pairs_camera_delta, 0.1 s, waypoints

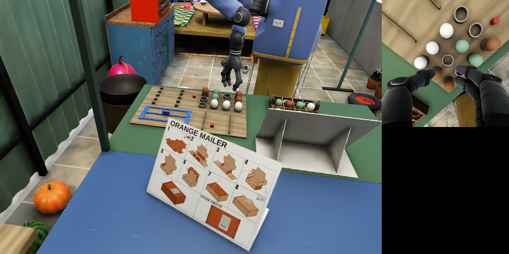R 226 -236 1458, -3 82 58, -48 -52 71, 45, tips 0 -34 177, 15 33 179, -15 33 178. Base. Camera 1604, 3 -81 -59

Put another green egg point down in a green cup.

position x=-73 y=+5 z=+19 rotation rx=+0.1 ry=-4.8 rz=-3.3 grip=+1 thumb thumb_x=+0 thumb_y=+0 thumb_z=+0 index index_x=+0 index_y=+1 index_z=+0 middle middle_x=+0 middle_y=+0 middle_z=+0 | base forward=+0 left=+1 turn_left=+0.0
